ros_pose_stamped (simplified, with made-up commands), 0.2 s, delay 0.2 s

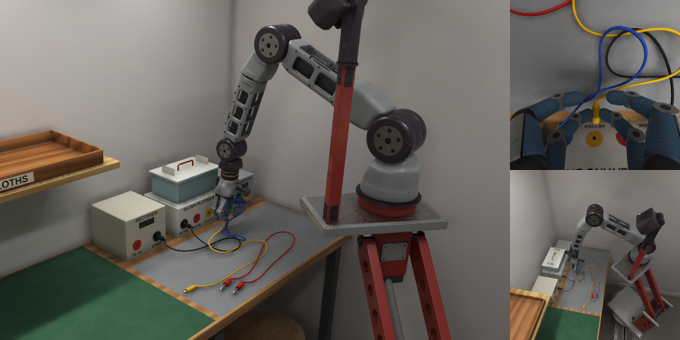R 559 369 57, 4 3 -100, -63 78 0, 30, tips 18 -23 131, 18 23 131, -18 13 145, -18 -10 145. Base. Camera -1075 689 861, 91 -23 -35, -23 -97 5
pose: {position: {x: 0.5593, y: 0.3690, z: 0.0570}, orientation: {x: -0.331, y: 0.943, z: 0.010, w: 0.023}}
gripper: {position: 0.0297}
thumb: {thumb_x: 0.0184, thumb_y: -0.0229, thumb_z: 0.1306}
index: {index_x: 0.0184, index_y: 0.0228, index_z: 0.1305}
middle: {middle_x: -0.0184, middle_y: 0.0127, middle_z: 0.1455}
ring: {ring_x: -0.0184, ring_y: -0.0102, ring_z: 0.1453}
base: {forward: 0.0000, left: 0.0000, turn_left: 0.000}

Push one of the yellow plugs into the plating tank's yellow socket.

pose: {position: {x: 0.5753, y: 0.3773, z: 0.0505}, orientation: {x: -0.332, y: 0.943, z: 0.009, w: 0.026}}
gripper: {position: 0.0295}
thumb: {thumb_x: 0.0184, thumb_y: -0.0228, thumb_z: 0.1306}
index: {index_x: 0.0184, index_y: 0.0224, index_z: 0.1302}
middle: {middle_x: -0.0184, middle_y: -0.0043, middle_z: 0.1376}
ring: {ring_x: -0.0184, ring_y: 0.0077, ring_z: 0.1364}
base: {forward: 0.0001, left: -0.0001, turn_left: 0.000}
